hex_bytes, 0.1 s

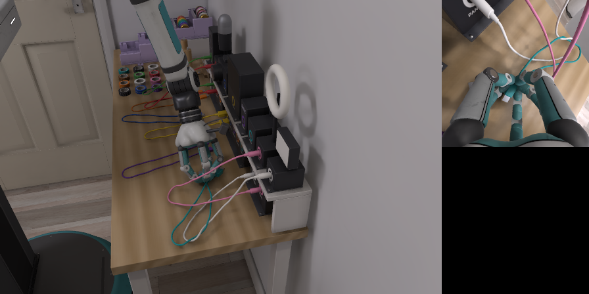R -58 656 743, 20 84 -51, -98 17 -10, 12, tips 0 -13 142, 10 -4 141, 7 9 141, -6 16 144, -14 -10 143. Base. Camera 682, -1 60 80, 100 2 0

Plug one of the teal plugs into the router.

7CD8157C67F2806817FFF800800800800800800800800800800800800800800800800800800
